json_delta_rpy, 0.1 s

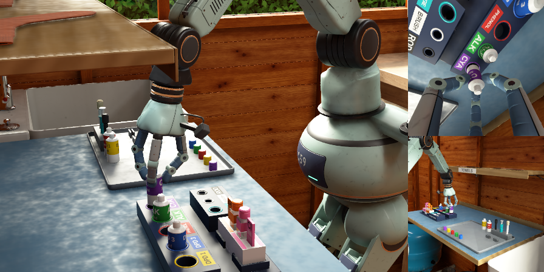R 520 241 97, 18 1 -98, 97 14 18, 25, tips 0 -20 146, 18 10 146, -18 10 146. Base. Camera 718 1226 512, -27 -91 -32, -96 29 -1

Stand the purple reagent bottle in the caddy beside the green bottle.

{"arm": {"position": {"x": 0.0, "y": 0.0, "z": -4.1}, "rotation": {"roll": -0.2, "pitch": 0.1, "yaw": 0.0}, "grip": 0.07}}
